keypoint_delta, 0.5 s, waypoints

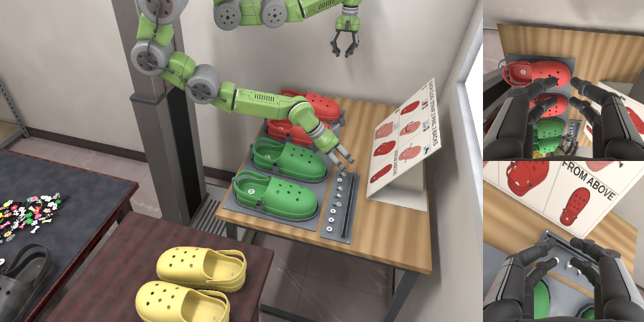R 326 806 904, 65 74 -14, 14 -30 -94, 21, tips 18 -19 146, 18 18 146, -18 19 147, -18 -19 147. L 394 627 1377, -2 100 -6, 96 0 -29, 19, tips 18 18 147, 18 -17 147, -18 -18 147, -18 18 147. Base. Camera 898, -2 66 75, 100 3 0

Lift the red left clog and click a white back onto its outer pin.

R500546505527476481485501473t500501500i500500500m500500500r500500500 L500500500496500501505500498t500500500i500500500m500499500r500500500 B500500500
